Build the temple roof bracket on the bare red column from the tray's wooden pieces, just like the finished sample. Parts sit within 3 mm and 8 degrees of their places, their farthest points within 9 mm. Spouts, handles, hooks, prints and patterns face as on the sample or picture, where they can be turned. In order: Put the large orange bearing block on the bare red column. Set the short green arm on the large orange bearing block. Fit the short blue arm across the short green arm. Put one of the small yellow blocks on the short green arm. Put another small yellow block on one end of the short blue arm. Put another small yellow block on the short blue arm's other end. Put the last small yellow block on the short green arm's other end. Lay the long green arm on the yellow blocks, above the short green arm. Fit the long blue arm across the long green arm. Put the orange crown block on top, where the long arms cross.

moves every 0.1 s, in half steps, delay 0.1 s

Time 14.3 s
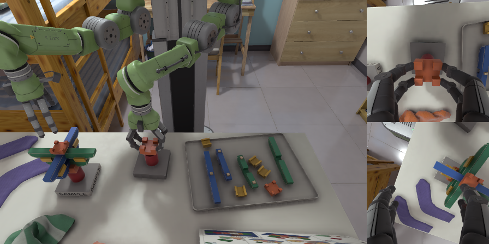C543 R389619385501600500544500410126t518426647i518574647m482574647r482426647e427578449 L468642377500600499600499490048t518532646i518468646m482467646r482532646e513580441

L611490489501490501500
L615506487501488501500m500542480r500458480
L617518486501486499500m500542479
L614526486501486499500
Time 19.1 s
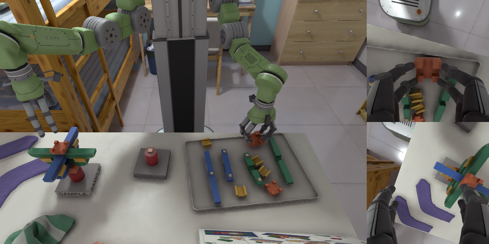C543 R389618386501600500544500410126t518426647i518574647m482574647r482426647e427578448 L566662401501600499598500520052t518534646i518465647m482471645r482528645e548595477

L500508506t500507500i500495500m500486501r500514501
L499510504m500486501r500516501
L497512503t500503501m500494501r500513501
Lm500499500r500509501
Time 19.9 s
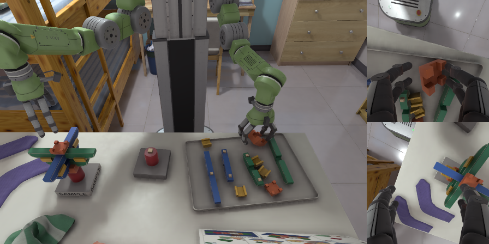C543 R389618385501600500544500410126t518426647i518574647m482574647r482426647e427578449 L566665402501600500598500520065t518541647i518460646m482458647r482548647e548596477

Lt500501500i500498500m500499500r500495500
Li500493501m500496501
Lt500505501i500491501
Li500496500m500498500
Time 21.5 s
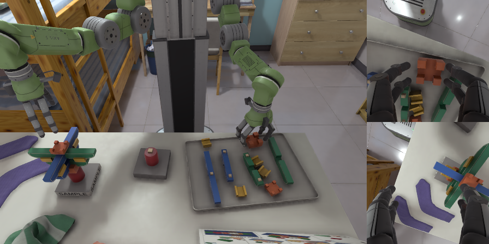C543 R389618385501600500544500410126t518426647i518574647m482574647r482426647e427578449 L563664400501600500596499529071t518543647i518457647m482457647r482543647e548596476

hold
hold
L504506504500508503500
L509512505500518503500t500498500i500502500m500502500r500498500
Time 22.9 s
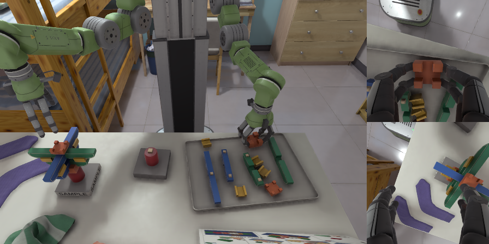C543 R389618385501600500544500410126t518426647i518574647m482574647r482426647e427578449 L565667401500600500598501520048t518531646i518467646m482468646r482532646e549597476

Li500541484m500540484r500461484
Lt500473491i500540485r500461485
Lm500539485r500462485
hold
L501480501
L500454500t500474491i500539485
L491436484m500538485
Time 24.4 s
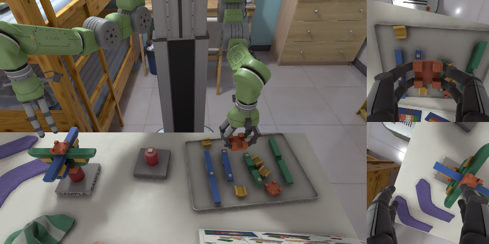C543 R389618385500600500544500410126t518426647i518574647m482574647r482426647e427578449 L540645380500600500599500511048t518531646i518467646m482468646r482532646e545589458

L399468491499512501500
L398470501499512501500
L398470506499510501500
L400472510499510501500
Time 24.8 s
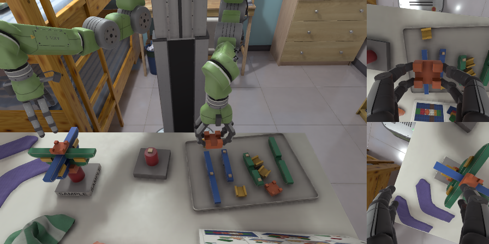C543 R389618385500600500544500410126t518426647i518574647m482574647r482426647e427578449 L519639378500600500600500503048t518531646i518467646m482468646r482532646e538586453

L400472513501510501500
L400472513501512501500
L399472512499512501500
L400474507499510501500
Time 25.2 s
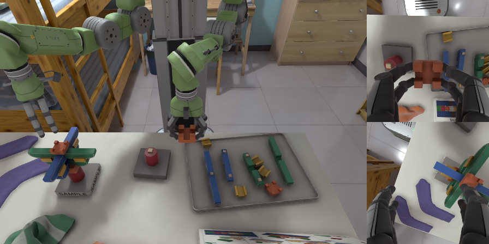C543 R389618385500600500544500410126t518426647i518574647m482574647r482426647e427578449 L497633381500600500600500495048t518531646i518467646m482468646r482532646e530583450

L400476502500508503500
L406482494
L416490490499502501500
L435494485
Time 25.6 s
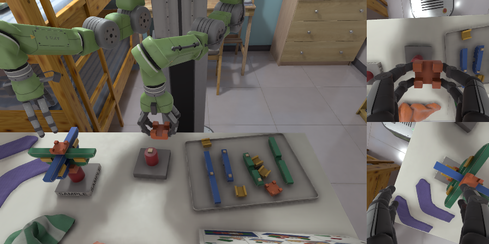C543 R389618385500600500544500410126t518426647i518574647m482574647r482426647e427578449 L476630380500600500600500491048t518531646i518467646m482468646r482532646e519579445

L457496486
L478498491
hold
hold
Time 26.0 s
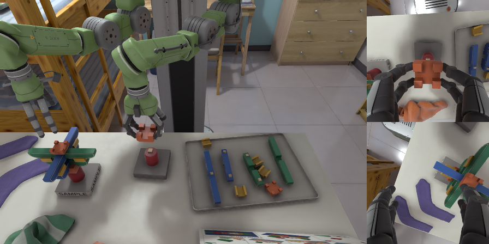C543 R389619385501600500544500410126t518426647i518574647m482574647r482426647e428578449 L467629378500600500600500491048t518531646i518467646m482468646r482532646e513577440

hold
L501518501
Re498502496 L501540501500502500500e501512499
L504554501e503518500
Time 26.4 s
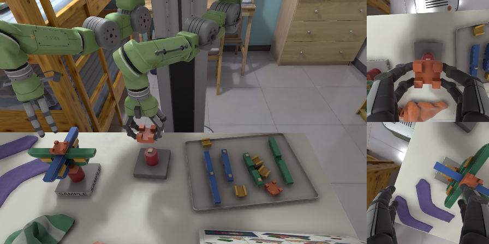C543 R389618385501600500544500410126t518426647i518574647m482574647r482426647e427578449 L467632378499600500600501490048t518531646i518467646m482468646r482532646e513578440

Re500494500 L504554501e503524500
L503548503499500501500e501524501
L503534503
L503524503
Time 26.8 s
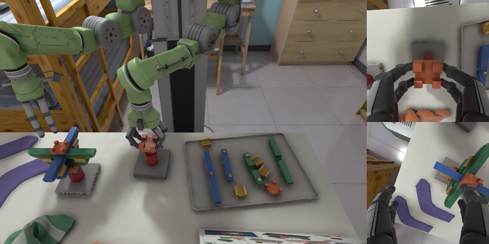C543 R389618385501600500544500410126t518426647i518574647m482574647r482426647e428577449 L468643377499600500599501490048t518531646i518467646m482468646r482532646e513582441

L501516501
L500514503
L501512501
L504514504
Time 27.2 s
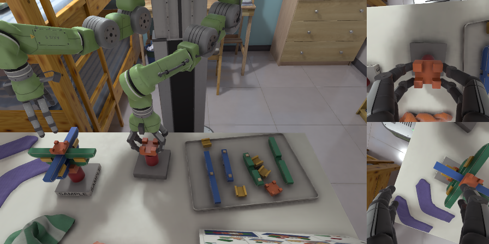C543 R389618385501600500544500410126t518426647i518574647m482574647r482426647e428577449 L468646377499600500599501490048t518531646i518467646m482468646r482532646e513584441

L504516504
L503512505
hold
hold
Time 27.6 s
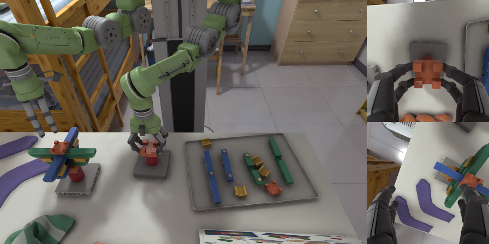C543 R389618385501600500544500410126t518426647i518574647m482574647r482426647e428577449 L468648378499600499599501490048t518531646i518467646m482467646r482532646e513585441

L503502503t500486497i500521495m500521495r500480495
L503500503t500501500i500501500m500501500r500499500
L503500503i500499500m500499500r500501500
L503500503t500501500i500499500m500499500r500501500
Lt500501500i500499500m500499500r500501500
Lt500502500i500498500m500498500r500502500
Lt500508500i500493500m500493500r500508500
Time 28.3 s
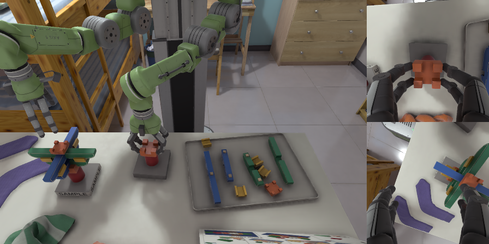C543 R389618385501600500544500410126t518426647i518574647m482574647r482426647e428577449 L468648378499600500599501490054t518534646i518464646m482464646r482534646e513585441

L501498501i500493500m500492500
Li500495500m500495500
L501494501i500499500m500499500
L503474503t500500501r500501501
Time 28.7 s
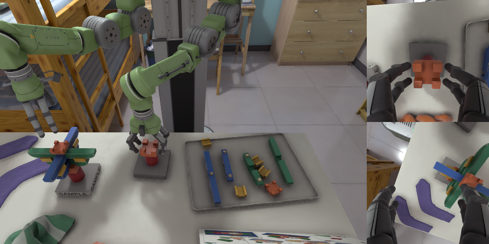C543 R389618385501600500544500410126t518426647i518574647m482574647r482426647e428577449 L468648377499600500599501490067t518541646i518458646m482458646r482541646e513585441

L509452502t500497501i500503501m500503501r500497501
L540450503t500491500i500508500m500508500r500491500
L574462504500498500500t500488500i500512500m500512500r500488500
L598482504501494499500t500488500i500512500m500512500r500488500
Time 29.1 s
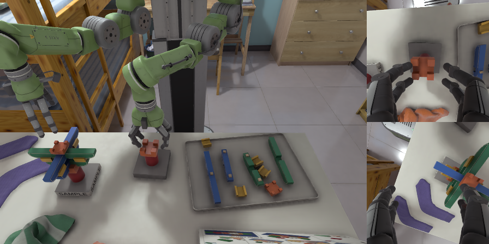C543 R389619385501600500544500410126t518426647i518574647m482574647r482426647e428577449 L473640378499600499599501490057t518536647i518463647m482462647r482537647e515583442

L608498505501490499500t500488500i500512500m500512500r500488500
L609512503501488499500t500496499i500505499m500505499r500495499
L608518505501488499500t500485496i500521494m500521494r500479494
L605524505501488499500t500498500i500503500m500503500r500497500
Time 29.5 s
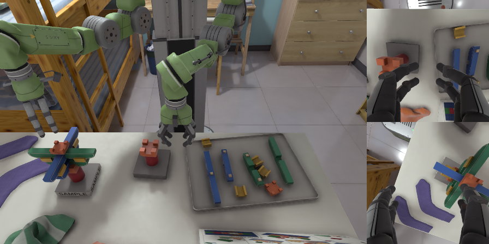C543 R389618385501600500544500410126t518426647i518574647m482574647r482426647e428577449 L494640378499600499600501497034t518524646i518475646m482474646r482525646e526586447

L604528504501488499500t500491498i500512497m500512497r500488497
L604530504500488500500t500505502i500494503m500494503r500506503
L604532504500488500500
L604534504501488499500
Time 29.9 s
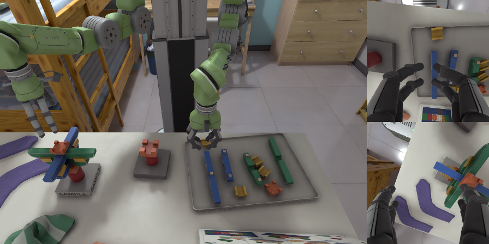C543 R389618385501600500544500410126t518426647i518574647m482574647r482426647e427577449 L516646378498600500600502505020t518519645i518482645m482482645r482517645e536591452

L604534504500488497500
L602534505500488497500
L601530504499488499500
L592528504500490500500
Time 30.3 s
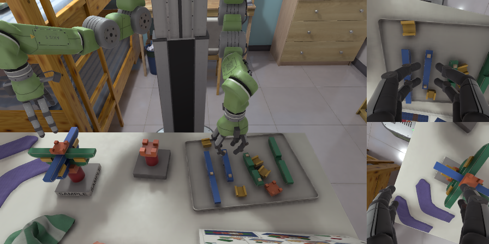C543 R389618385501600500544500410126t518426647i518574647m482574647r482426647e427577449 L537653378499600500599501514028t518522646i518478647m482478647r482522647e543595455

L581526505501492499500
L564520503
L546516503
L523506501499500499500
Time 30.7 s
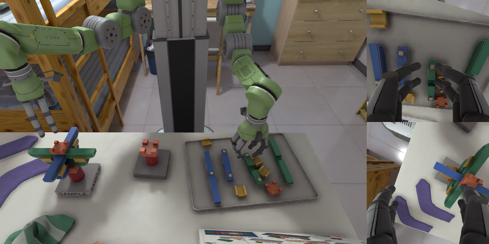C543 R389618385501600500544500410126t518426647i518574647m482574647r482426647e427577449 L553658379499600501598501519028t518522646i518478647m482478647r482522647e548597456

L507500501
L501498501
hold
L500502503
L500518503
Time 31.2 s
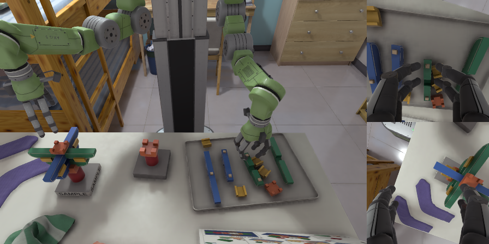C543 R389618385501600500544500410126t518426647i518574647m482574647r482426647e427577449 L555659379500600500598500519028t518522646i518478647m482478647r482522647e549597456

L500534503499498499500
L499534501
L499526501t500498500i500503500m500503500r500497500
L500516503t500492500i500505500m500505500r500495500
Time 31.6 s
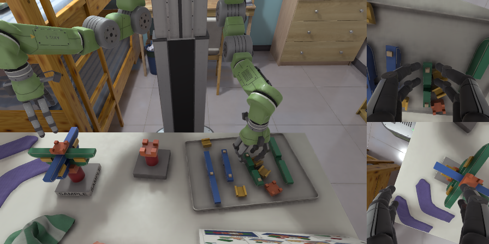C543 R389618385501600500544500410126t518426647i518574647m482574647r482426647e427577449 L555664379500600500598500519028t518522646i518478647m482478647r482522647e549599456

Lt500490500m500505500r500495500
L501502501t500495500i500505500m500505500r500495500
L501500501i500505500m500505500r500495500
Lt500501500i500501500m500502500r500495500
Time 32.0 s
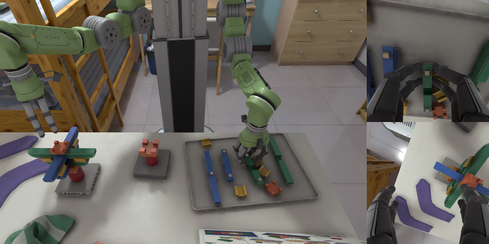C543 R389618385501600500544500410126t518426647i518574647m482574647r482426647e427577449 L555667379500600500598500519017t518515647i518481647m482482647r482517647e549600456

Lt500486495i500517493m500517493r500483493
Lt500474487i500533482m500533481r500467481
Lt500468481i500541473m500542472r500460472
Lt500472484i500539476m500539476r500463476
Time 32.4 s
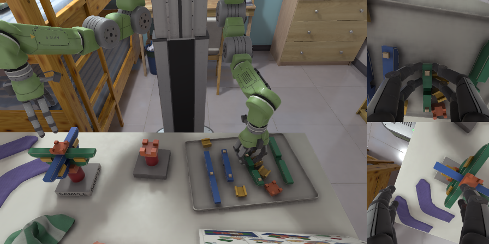C543 R389618385501600500544500410126t518426647i518574647m482574647r482426647e427577449 L555667379500600500598500519014t518513646i518484646m482484646r482514646e549600456

Lt500474485i500538477m500537477r500465478
hold
Lm500538477
L500484503
L500460503
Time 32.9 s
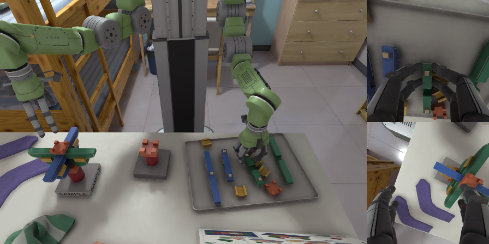C543 R389618385501600500544500410126t518426647i518574647m482574647r482426647e427577449 L555667379500600500598500519013t518512646i518484646m482484646r482513646e549600456

L489438501500502500500
L466426499500508500500
L450432499500518500500
L449452500501528501500
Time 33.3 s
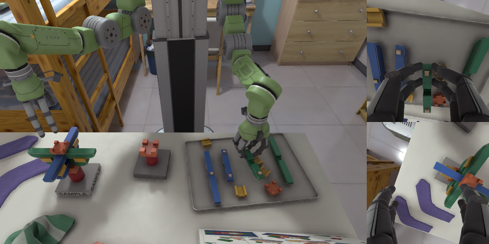C543 R389618385500600500544500410126t518426647i518574647m482574647r482426647e427577449 L552656378500600499599500517013t518512646i518484646m482484646r482513646e548597456

L455470500501536501500
L459480498501538501500
L460482500500538500500
L460482500500538500500
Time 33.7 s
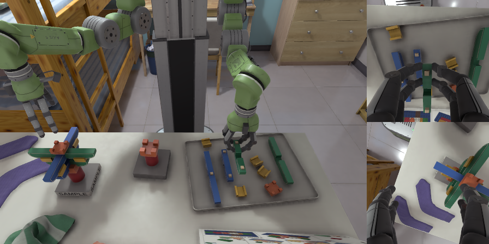C543 R389618385501600500544500410126t518426647i518574647m482574647r482426647e427577449 L541648378500600500600500494013t518512646i518484646m482484646r482513646e545593455

L460484502501538501500
L462484501501538501500
L462484501500538500500
L460484500500536500500t500473485i500539476m500538476
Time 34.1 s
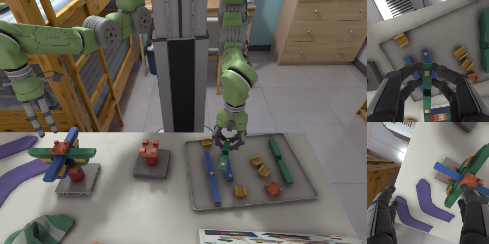C543 R389618385501600500544500410126t518426647i518574647m482574647r482426647e427577449 L533645378500600501594500466013t518512646i518484646m482484646r482513646e542591454

L460484500500536500500
L460484500500538503500
L462484501500538503500
L462482501500538500500
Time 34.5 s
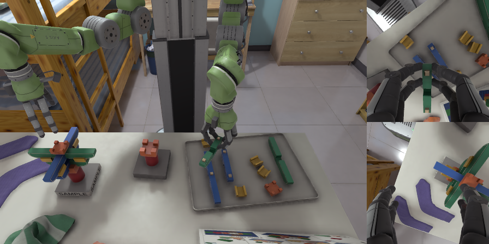C543 R389618385501600500544500410126t518426647i518574647m482574647r482426647e427577449 L524642378500600501582500442013t519512646i518484646m482484646r482513646e539588453

L462484501500536500500
L460484500500536500500
L460486500501538501500
L460486500500538503500
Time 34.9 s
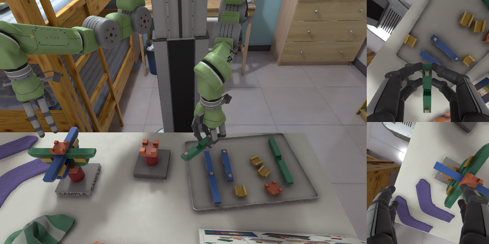C543 R389618385501600500544500410126t518426647i518574647m482574647r482426647e427577449 L516639377501600501563500422013t519512646i518484646m482484646r482513646e536585451

L460486500500538503500
L459488501500538500500
L459488501500536500500
L460490500499536501500
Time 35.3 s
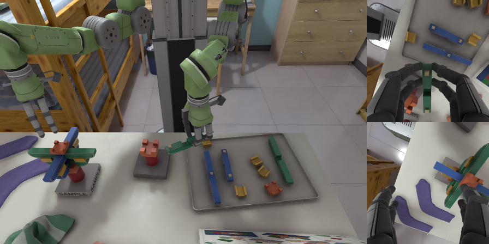C543 R389618385501600500544500410126t518426647i518574647m482574647r482426647e427577449 L507636377501600502539501408013t519512646i518484646m482484646r482513646e532582448

L460490500500538503500
L459490501501538501500
L456492501501538501500
L452494500500536500500
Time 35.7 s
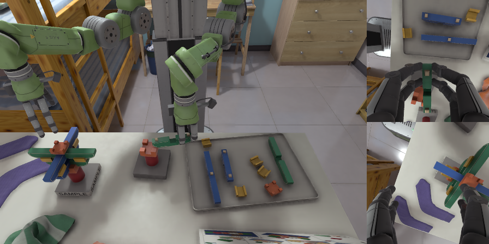C543 R389618385501600500544500410126t518426647i518574647m482574647r482426647e427577449 L498634377501600502513502401013t519512646i518484646m482484646r482513646e528580446

L443498501499532501500
L431502500499522501500
L433508500500512503500
Re500502497 L450516499e472486483
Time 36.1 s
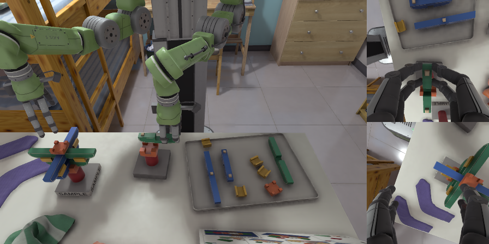C543 R389618385500600500544500410126t518426647i518574647m482574647r482426647e428577449 L486634376501600502490502401013t519512646i518484646m482485646r482513646e522578443

L475518502
L493508502499500501500
L503502503
hold
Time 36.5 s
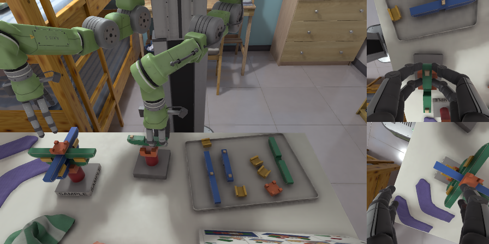C543 R389619385501600500544500410126t518426647i518574647m482574647r482426647e428578449 L478638376501600503488503401013t519512646i518484646m482485646r482513646e518576441

hold
L501502501499500499500
L503508503497500497500
L502510504
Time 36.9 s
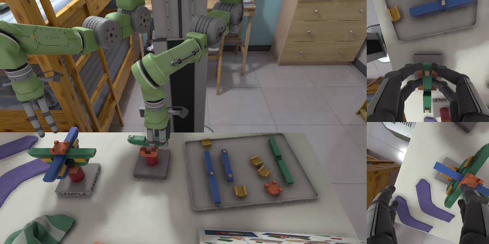C543 R389618385501600500544500410126t518426647i518574647m482574647r482426647e427578449 L478638376501600502488502401013t519512646i518484646m482485646r482513646e518576441

L502512504
L503512503
L503514503
L503516503
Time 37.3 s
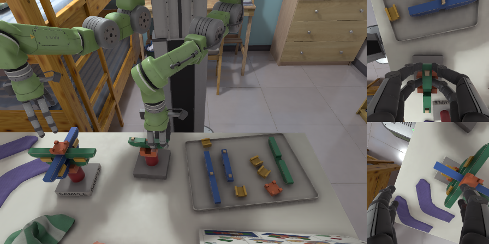C543 R389618385501600500544500410126t518426647i518574647m482574647r482426647e428578449 L478640376502600501488501401013t519512646i518484646m482484646r482513646e518578442

L503516503
hold
hold
hold
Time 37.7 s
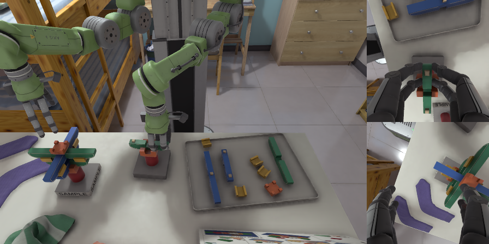C543 R389618385501600500544500410126t518426647i518574647m482574647r482426647e427578449 L479643376501600501488501401013t519512646i518484646m482485646r482513645e518579442

Lt500486494i500522491m500521491r500481492
L501498501t500499500i500501500m500501500r500499500
Lt500501500i500499500m500499500r500501500
Lt500501500i500499500m500499500r500501500
Lt500502499i500499499m500499499r500501499
Lt500502500i500498500m500498500r500502500
Lt500509499i500493499m500493500r500508500
